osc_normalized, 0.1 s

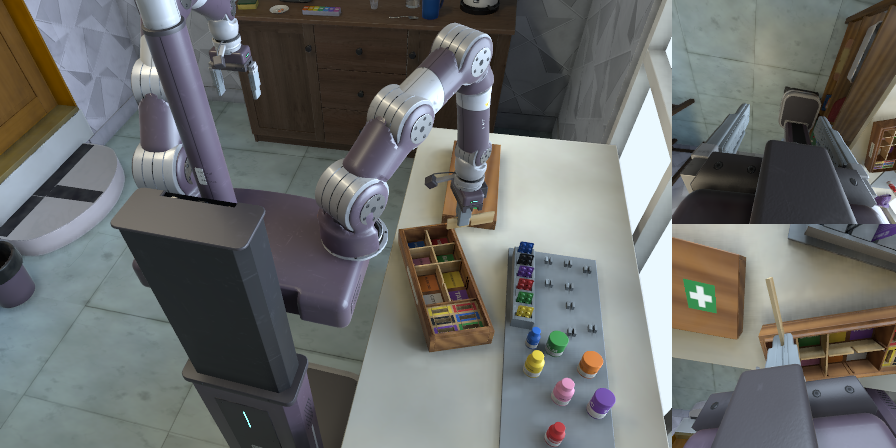R 363 -384 111, 0 0 -100, -91 -42 0, 3. L 493 244 338, 0 0 -100, 0 -100 0, 94. Base. Camera -572 -387 1045, 65 24 -72, 28 -96 -7

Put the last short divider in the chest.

[0.012, 0.022, -0.014, -0.003, -0.001, -0.015, 1.00, 0.000, 0.000, 0.000, 0.000, 0.000, 0.000, -1.00, 0.000, 0.000, 0.000]
